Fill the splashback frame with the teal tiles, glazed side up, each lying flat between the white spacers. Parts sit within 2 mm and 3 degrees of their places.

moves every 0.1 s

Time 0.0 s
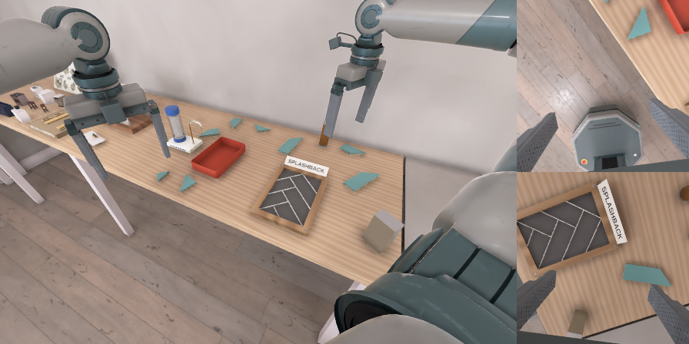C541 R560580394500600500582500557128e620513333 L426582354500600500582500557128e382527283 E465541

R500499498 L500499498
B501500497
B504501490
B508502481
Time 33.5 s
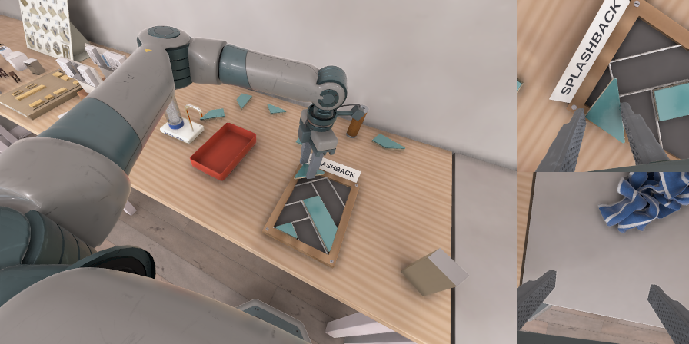C552 R669577264500600500591500459128e648510181 L535630359500600500523500403049e451552369 E524552

L505505503500493499500
hold
L499500500500499500500
hold
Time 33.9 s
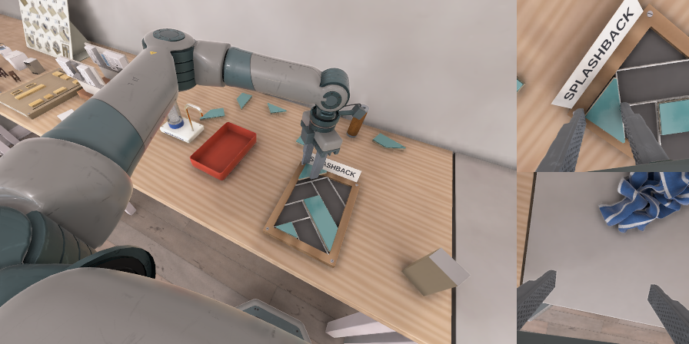C552 R669576264500600500591500459128e649510181 L537632360500600500529499404049e452553369 E524552

hold
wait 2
L498498499
hold
hold
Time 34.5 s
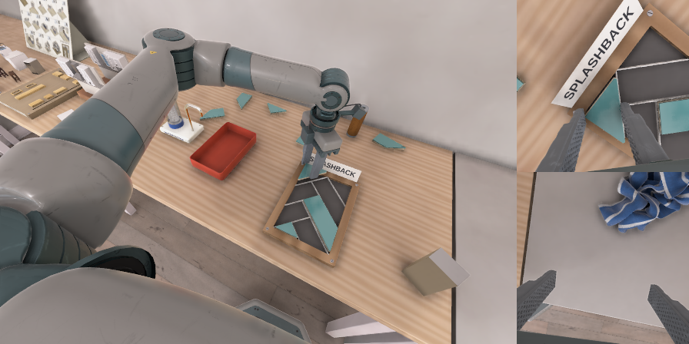C552 R670576264500600500591500459128e649510181 L536632360500600500529500404049e452553369 E524552

hold
L498503499
L498507499
L498510499
L499509499
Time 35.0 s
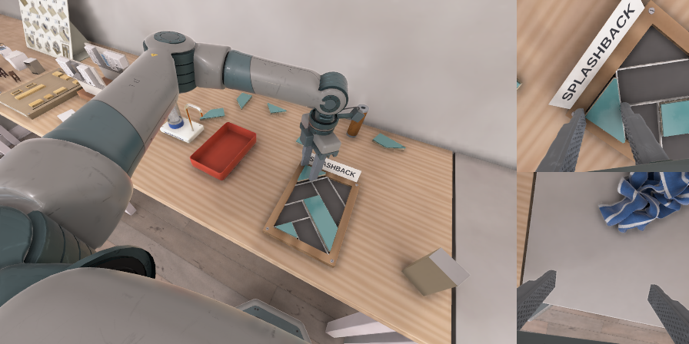C552 R670576264500600500591500459128e649510181 L536634360500600500529500404049e452554369 E524552

L499508499
L499506499
hold
L498502500
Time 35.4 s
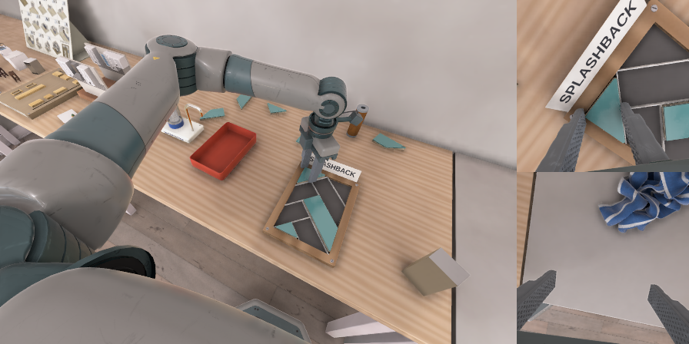C552 R670576264500600500591500459128e649510181 L536636360500600500529500404049e452555369 E524552

hold
hold
L499499499
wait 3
L499499499500500500510
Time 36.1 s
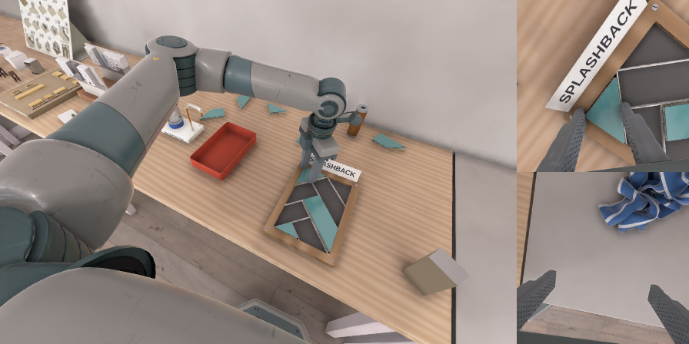C552 R670576264500600500591500459128e649510181 L536637360500600500529500404049e452556369 E524552

L499499499500500500507
hold
L499499500
hold
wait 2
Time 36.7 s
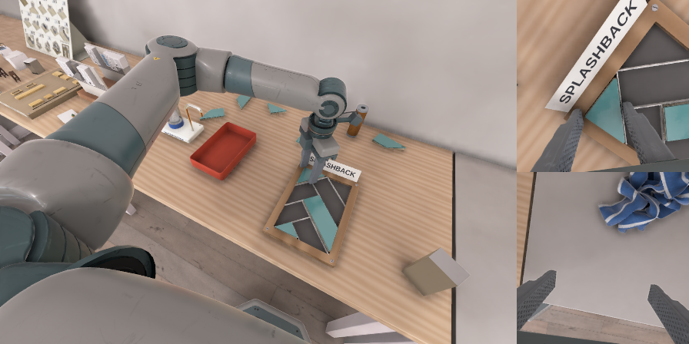C552 R670576264500600500591500459128e649510181 L536637360500600500529500404056e453556369 E524552

L498492500
L496484503
L490471512
L483464523500500500510
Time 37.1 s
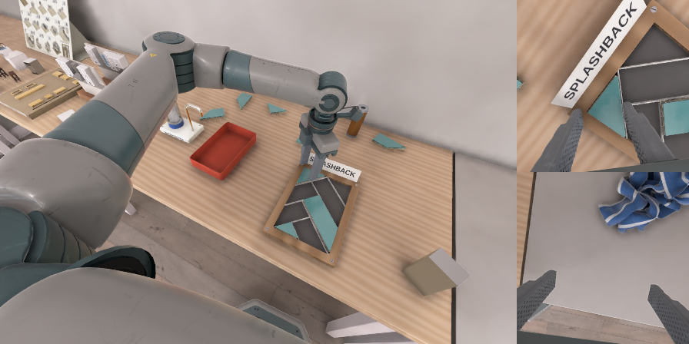C552 R669576264500600500591500459128e648510181 L535632361500600500528500404056e451553369 E524552

L474462535
L468467542500500500509
L462474547e466485500
L460479549500500500509e466486498
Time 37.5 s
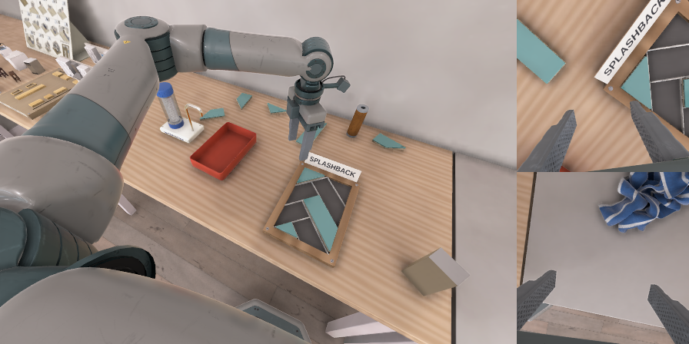C552 R670576264500600500591500459128e649510181 L526621375500600500528500404075e441547370 E524552

L457484548
L456488547
L455490548
L453493547
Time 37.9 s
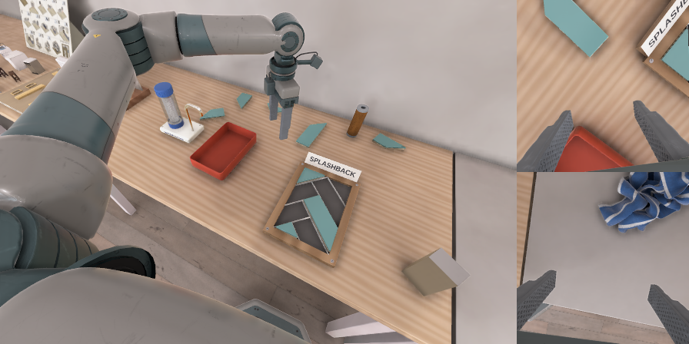C552 R670576264500600500591500459128e649510181 L511616392500600499528499404084e429544368 E524552

L451497546e473499495
L450499545501501500500e475500495
L450501544e478499495
L449503543
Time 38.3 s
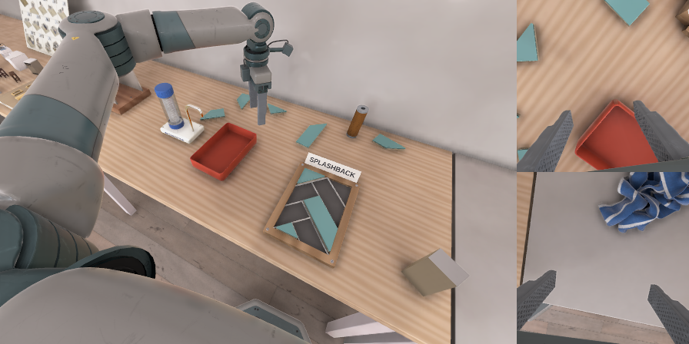C552 R670577264500600500591500459128e649511181 L494616408500600499528499404084e419545367 E524552

L448505542
L448507541
L447510539
L447513538
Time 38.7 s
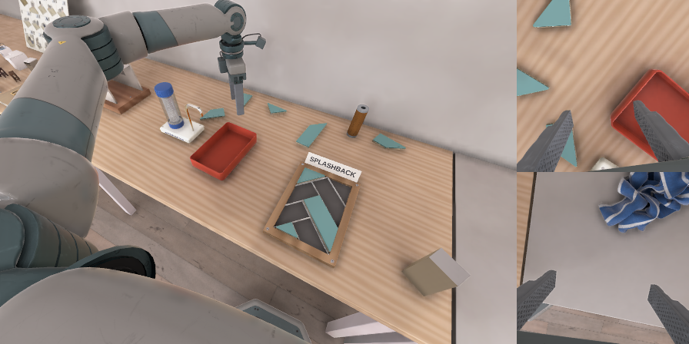C552 R670576264500600500591500459128e649510181 L477618422500600499527499404084e413546365 E524552

L447516536e493506498
L449518533
L455520527
L463521521
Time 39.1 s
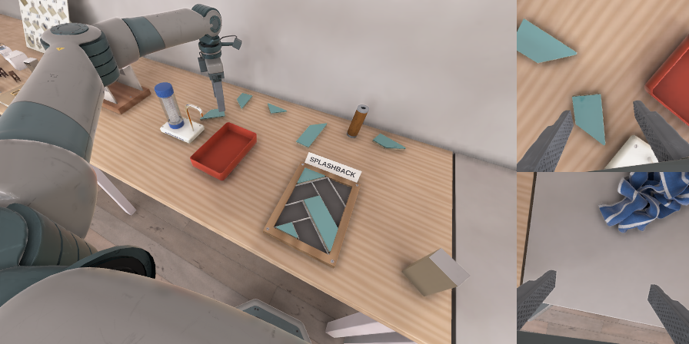C552 R670576264500600500591500459128e649510181 L459624434501600499527499404084e411549364 E524552

L476519513
L486514507
L494508502
hold
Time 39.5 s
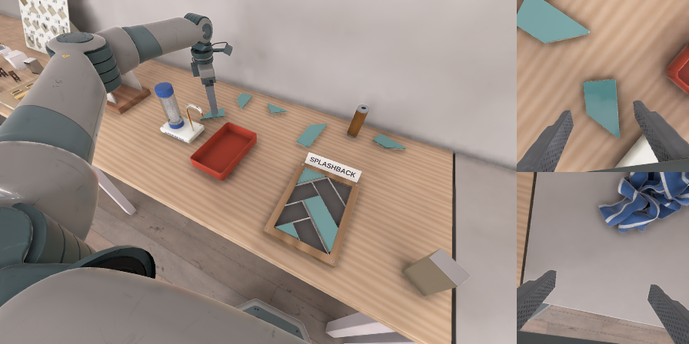C552 R670576264500600500591500459128e649510181 L453630438500600500527500404084e411552364 E524552

hold
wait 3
L501499499
hold
hold
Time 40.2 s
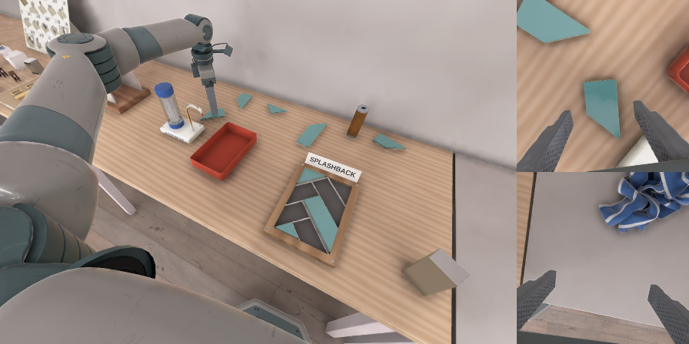C552 R670576264500600500591500459128e649510181 L453630438500600500527500404084e411553364 E524552

hold
hold
L500504499500503500497
L500509500500505500500
L500515500500505500494
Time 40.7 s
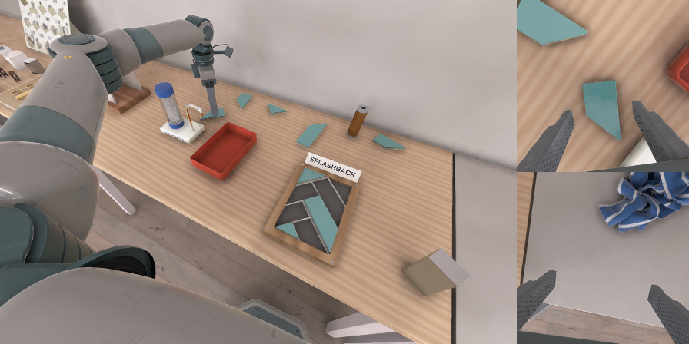C552 R670576264500600500591500459128e649510181 L453632438500600500525500403081e412553364 E524552

L499517501500504500488
L499516500
L499513499500501500494
L499509499
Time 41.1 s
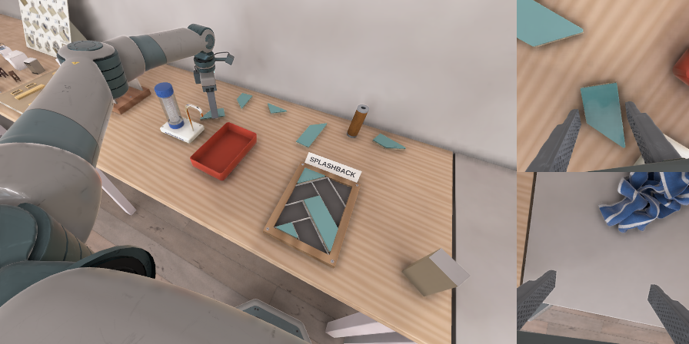C552 R670576264500600500591500459128e649510181 L453637438500600500521500402063e413556364 E524552

L499506499
hold
hold
hold
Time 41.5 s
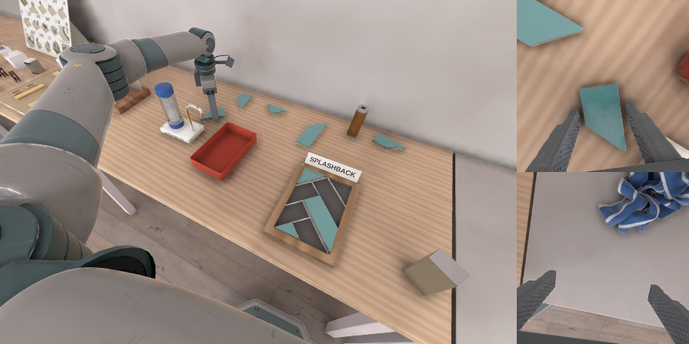C552 R670576264500600500591500459128e649510181 L453639438500600500521500402063e413557364 E524552

L500499499500500500460
L499499499500500500460
L499499499500500500460
L499499499500500500490
L500498499500500500490
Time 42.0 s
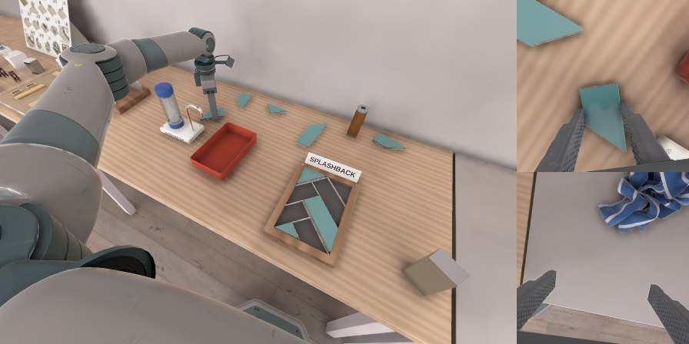C552 R670576264500600500591500459128e649510181 L453639438500600500521500402050e413557364 E524552

L501491498500500500490
L504482496
L514469490e499483501
L526460482
